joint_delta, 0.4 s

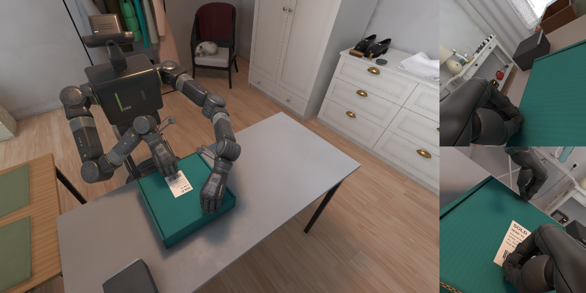R joints 60 10 -51 115 16 -108 60, 497 4 86, 10 9 -99, 100 0 10, 0, tips 15 43 123, 21 51 126, 4 50 124, -12 51 122, -27 53 109. L joints 86 15 -66 45 101 -50 -43, 720 27 89, 16 -27 -95, -50 80 -31, 0, tips 13 -47 122, 22 -52 126, 4 -51 125, -13 -51 122, -28 -53 110. Torso joints 190. Base. Camera 1069 -138 782, -59 38 -71, 56 83 -1

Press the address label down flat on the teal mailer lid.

R574523477507582483547596t501445500i500551499m500556501r500552501l497546497 L520518494535494486538596t502563499i500447498m501446500r500447501l499452495 B500500500
